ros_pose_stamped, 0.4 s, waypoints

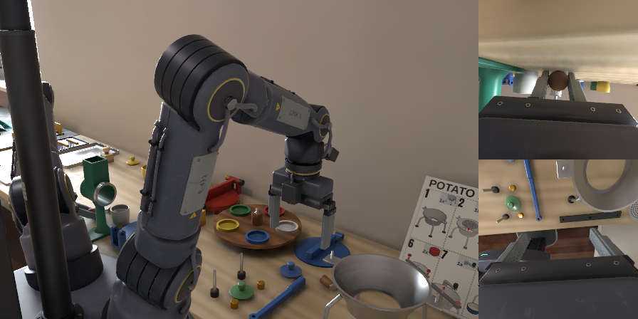R 339 -288 253, 0 0 -100, 0 -100 0, 110. L 349 514 17, 81 -26 -53, 30 95 0, 32. Base. Camera -335 -719 687, 71 62 -34, 66 -75 1
right_pose: {position: {x: 0.3392, y: -0.2878, z: 0.2525}, orientation: {x: 1.000, y: 0.000, z: -0.001, w: 0.000}}
right_gripper: {position: 0.1100}
left_pose: {position: {x: 0.3491, y: 0.5144, z: 0.0166}, orientation: {x: 0.134, y: 0.864, z: -0.075, w: 0.479}}
left_gripper: {position: 0.0322}
base: {forward: 0.0000, left: 0.0000, turn_left: 0.000}

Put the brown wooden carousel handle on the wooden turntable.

right_pose: {position: {x: 0.3392, y: -0.2877, z: 0.2526}, orientation: {x: 1.000, y: 0.000, z: -0.001, w: 0.000}}
left_pose: {position: {x: 0.3487, y: 0.5137, z: 0.0814}, orientation: {x: 0.168, y: 0.871, z: -0.088, w: 0.453}}
left_gripper: {position: 0.0209}
base: {forward: 0.0000, left: 0.0002, turn_left: 0.000}
